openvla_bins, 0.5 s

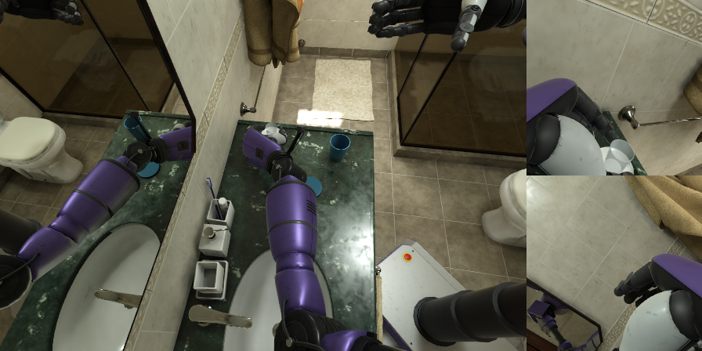R 349 -342 643, -74 61 -28, -67 -60 44, 168, tips 26 -19 216, 37 182 218, 7 183 219, -22 184 213, -49 181 180. L 33 -181 1143, 31 -40 86, 94 25 -22, 34, tips 26 -41 217, 27 -125 219, 11 -77 119, -17 -71 106, -38 -72 95. Camera 950, -7 -50 -87

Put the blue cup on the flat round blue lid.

128 128 128 128 128 128 255 128 128 128 128 128 128 128 128 128 128 128 128 128 128 128 135 146 65 128 128 129 77 128 139 128 128 118 128 128 129 134 128 129 133 129 131 134
